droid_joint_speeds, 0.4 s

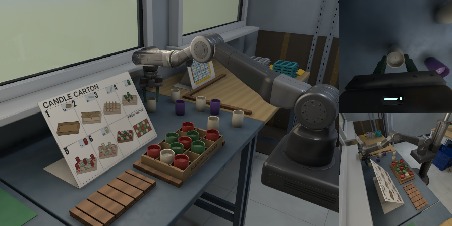R joints 4 80 17 0 83 40, 823 -113 66, 0 0 -100, -69 -72 0, 49. Torso joints 482. Base. Camera -53 966 625, 53 -74 -41, -81 -58 1

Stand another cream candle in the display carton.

[-0.01, -0.23, 0.07, 0.00, 0.16, 0.01, 0.64, 0.000, 0.000, 0.000, 0.000]
